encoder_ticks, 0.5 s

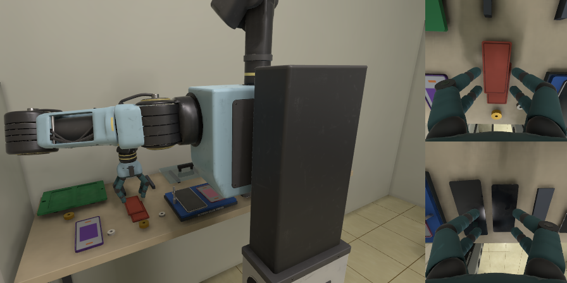R joints 73 67 -88 132 -104 84 -27, 350 -213 874, 0 1 -100, 4 -100 -1, 54, tips 19 -35 131, 19 35 131, -19 35 131, -19 -35 131. L joints 84 68 -101 116 -100 76 -37, 412 274 851, 0 0 -100, 7 -100 0, 50, tips 19 33 131, 19 -33 131, -19 -33 131, -19 33 131. Torso joints 683. Base. Camera -413 345 1267, 87 -42 -27, -44 -90 -1
2877,2810,1044,3550,859,3001,1745,54,19,-35,131,19,35,131,-19,35,131,-19,-35,131,3002,2819,894,3366,912,2907,1632,50,19,33,131,19,-33,131,-19,-33,131,-19,33,131,683,0,0,2048

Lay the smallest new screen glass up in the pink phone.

2847,2845,1025,3533,823,2962,1704,54,19,-35,131,19,35,131,-19,35,131,-19,-35,131,3002,2818,894,3366,911,2908,1633,50,19,33,131,19,-33,131,-19,-33,131,-19,34,131,683,0,0,2048
